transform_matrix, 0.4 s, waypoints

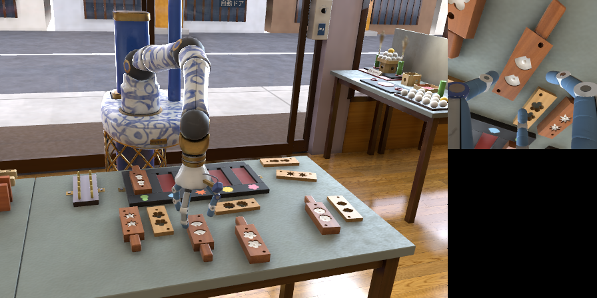R 663 50 62, -1 0 -100, -3 -100 0, 83, tips 0 -50 147, 43 25 146, -43 25 146. Base. Camera 1652 -206 664, -88 30 -37, 30 95 5
matrix: 0.999 -0.031 -0.014 0.663 -0.031 -0.999 -0.004 0.050 -0.014 0.005 -1.000 0.062; gripper: 0.083; thumb: 0.000 -0.050 0.147; index: 0.043 0.025 0.146; middle: -0.043 0.025 0.146
base: 0.000 0.000 0.000

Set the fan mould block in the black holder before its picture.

matrix: 0.999 -0.033 -0.007 0.676 -0.032 -0.999 0.002 0.055 -0.007 -0.002 -1.000 0.053; gripper: 0.084; thumb: 0.000 -0.050 0.146
